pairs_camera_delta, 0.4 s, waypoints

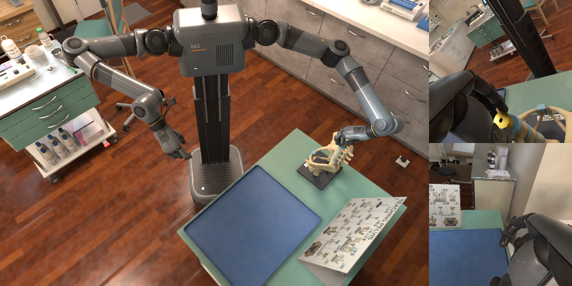R -105 25 1100, 46 36 82, 26 82 -51, 28, tips 17 16 108, 27 77 109, 6 43 74, -13 40 67. L 574 -2 1304, 0 56 83, 95 26 -17, 20, tips 17 -28 123, 25 -66 124, 6 -64 124, -13 -42 57. Base. Camera 1389, -3 -57 -82

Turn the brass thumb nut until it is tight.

R: position x=+0 y=+0 z=+0 grip=-1 thumb thumb_x=+0 thumb_y=+0 thumb_z=+0 index index_x=+0 index_y=+0 index_z=+0 middle middle_x=+0 middle_y=+0 middle_z=+0 ring ring_x=+0 ring_y=+0 ring_z=+0 | L: position x=+0 y=+1 z=+0 grip=-15 thumb thumb_x=+1 thumb_y=-11 thumb_z=-3 index index_x=-1 index_y=+6 index_z=-2 middle middle_x=+0 middle_y=+5 middle_z=-2 ring ring_x=+0 ring_y=+1 ring_z=+1 | base forward=+0 left=+0 turn_left=+0.0
